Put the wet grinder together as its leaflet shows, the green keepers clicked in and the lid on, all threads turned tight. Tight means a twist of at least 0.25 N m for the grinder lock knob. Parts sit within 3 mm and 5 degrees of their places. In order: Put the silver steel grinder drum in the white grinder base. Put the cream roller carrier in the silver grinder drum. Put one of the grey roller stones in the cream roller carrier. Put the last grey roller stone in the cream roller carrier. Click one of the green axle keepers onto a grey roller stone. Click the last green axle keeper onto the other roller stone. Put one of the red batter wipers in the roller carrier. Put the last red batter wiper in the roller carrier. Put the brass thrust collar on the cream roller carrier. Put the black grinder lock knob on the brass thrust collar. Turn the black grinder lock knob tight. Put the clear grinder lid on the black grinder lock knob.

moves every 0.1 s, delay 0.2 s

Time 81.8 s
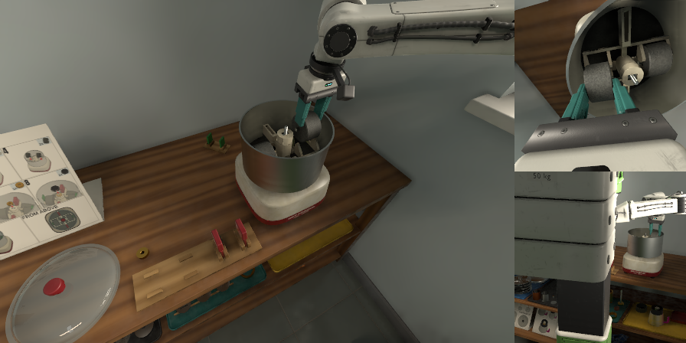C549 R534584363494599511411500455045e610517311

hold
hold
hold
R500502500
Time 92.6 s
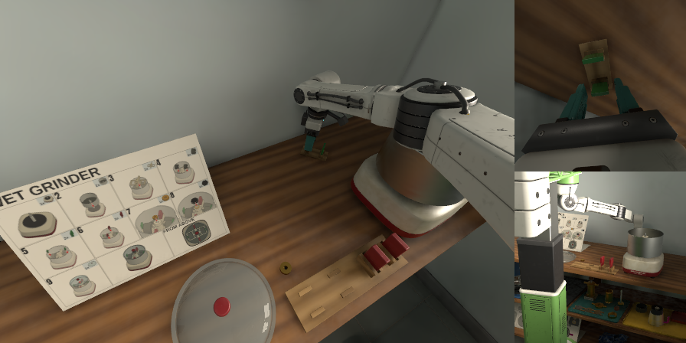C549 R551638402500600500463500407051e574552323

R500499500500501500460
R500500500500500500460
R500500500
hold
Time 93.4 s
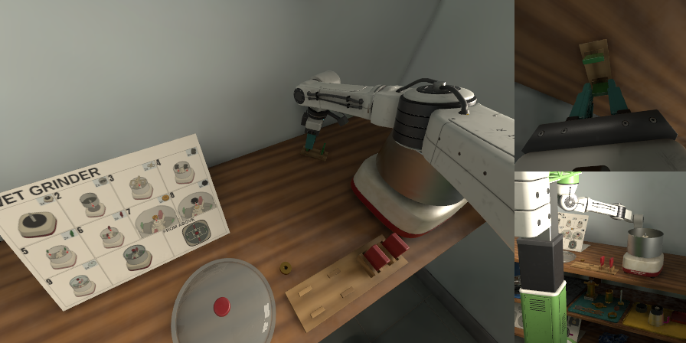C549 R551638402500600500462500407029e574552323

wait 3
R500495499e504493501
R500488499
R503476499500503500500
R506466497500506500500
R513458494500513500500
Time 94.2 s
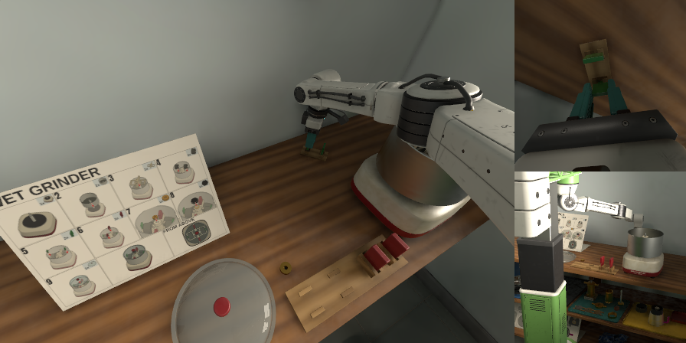C549 R551635402501600500462500408029e578548324

R519455489500520501500e538471493
R525453487500526501500e539469491
R527452485499529500500e537470487
R527452485499530500500e533469486
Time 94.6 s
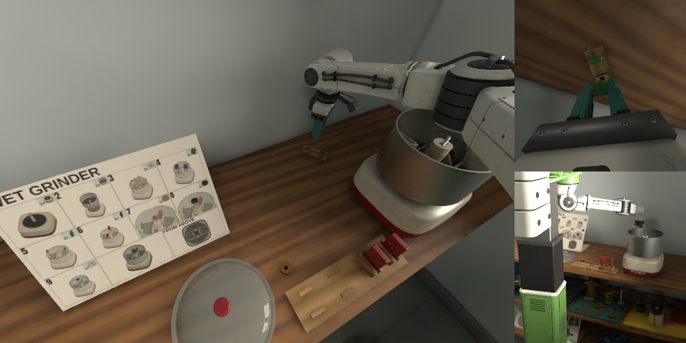C549 R557618398500600501442501418029e593537321

R528452485499529500500
R529451485499529500500
R528452485500530501500
R527451485500530501500e523469482
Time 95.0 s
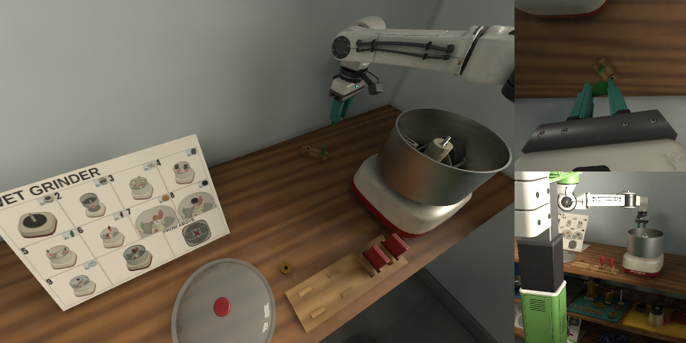C549 R569598392501600500414501449029e606525314

R528452485499530500500e519469482
R529456485499530500500e518471480
R532462483500529500500e519473478
R538472480500529500500e522479474
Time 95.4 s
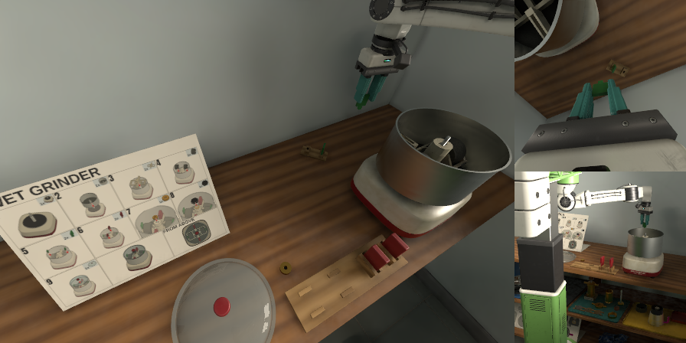C549 R581577386500600500400500490029e616512306

R543482477500529500500e525486471
R548492475499530501500e525490470
R550496474500530500500e524491469
R550498474500529500500e523493467
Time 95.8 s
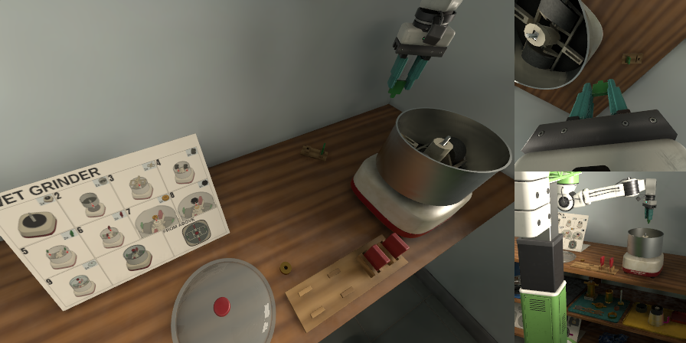C549 R597567377500600500405500533029e626505294

R550497473500529500500e521494467
R550497473500529500500e518494468
R548499474500527500500e515495471
R541505479500523500500e512499477
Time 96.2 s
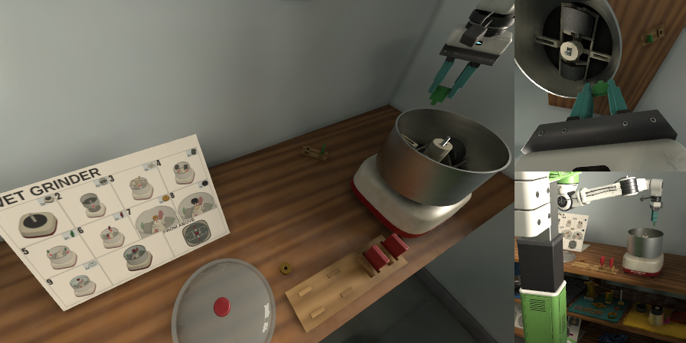C549 R618566366500600500428500569029e635502280

R531513484500518500500e509503485
R518522490499511500500
R508527495500505500500
R502527499
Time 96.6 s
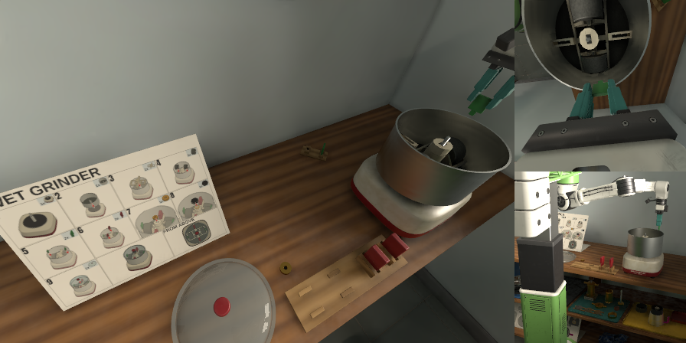C549 R634570358500600500453500588029e639503273

R501522500
R500515500
R500509500
R500504500
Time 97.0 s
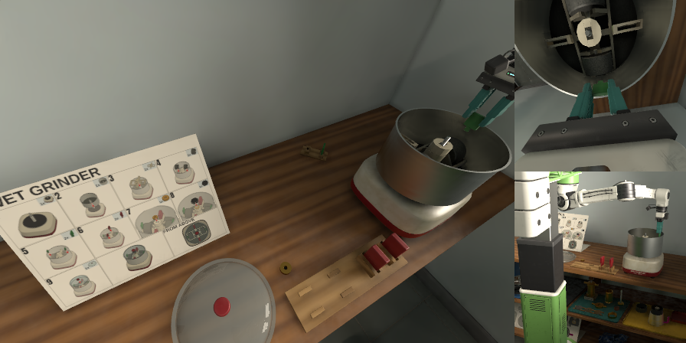C549 R635580358500600500455500589029e640509273

R500501500
hold
hold
hold
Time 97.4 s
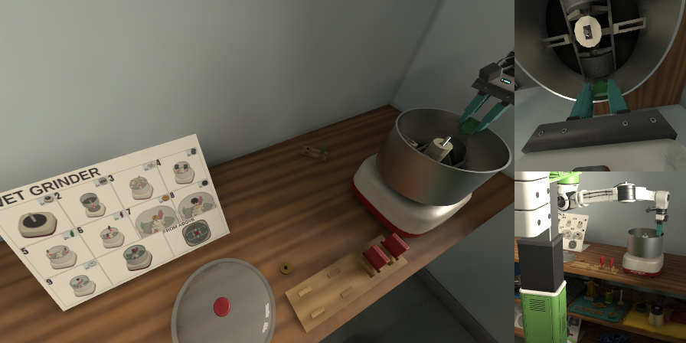C549 R635582358500600500455500589029e641510273

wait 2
R500502500
R501506499
R501512499
R501516498e501506501
R501517498
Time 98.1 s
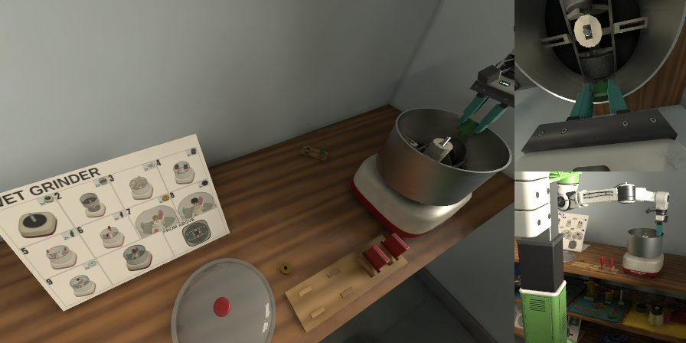C549 R635584358500600500455500589029e641511273

R501515499
R500511500
R500508500
hold
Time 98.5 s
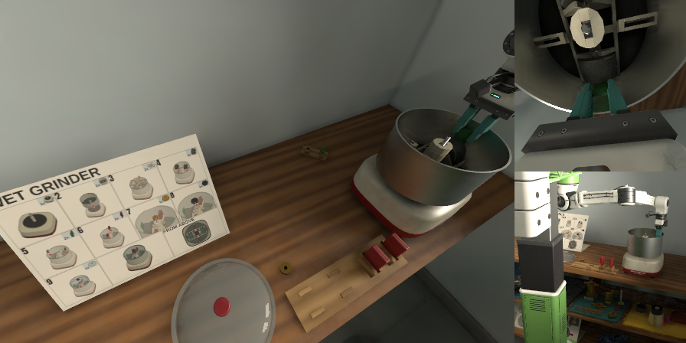C549 R636591357500600500455500589029e641514273

hold
hold
R500500500500500500510
R500500500500500500509
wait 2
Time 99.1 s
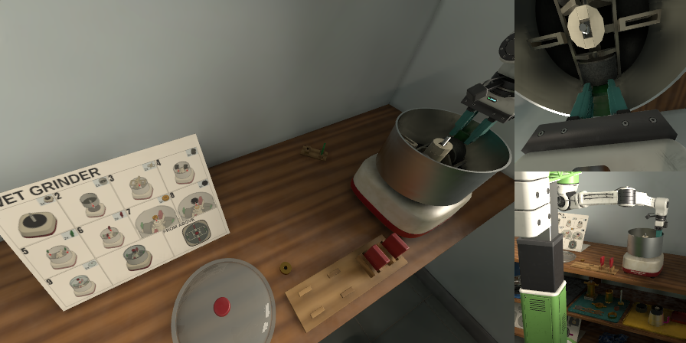C549 R636592357500600500455500589029e641515273

hold
hold
R500499500
R500494500
R500489500
